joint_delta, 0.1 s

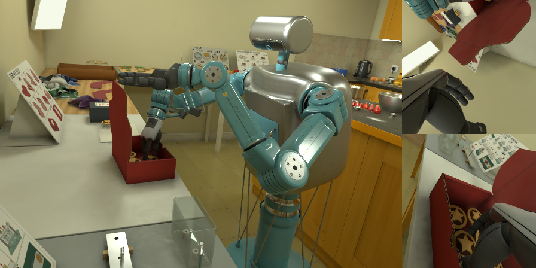R joints 71 26 -57 98 57 -72 9, 567 -44 31, 0 0 -100, 64 77 0, 27, tips 15 18 124, 15 76 125, 7 44 65. L joints 71 31 -27 110 45 -55 -80, 680 152 330, 100 6 0, -6 99 14, 45, tips 15 -17 124, 21 -77 125, 4 -77 125. Torso joints 188. Base. Camera 784 923 458, -36 -88 -31, -93 35 10

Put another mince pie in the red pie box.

R493501498497495509496486t500506499i501494499m500500500 L500500500500500501500501t500500500i500500500m500500500 B500500500
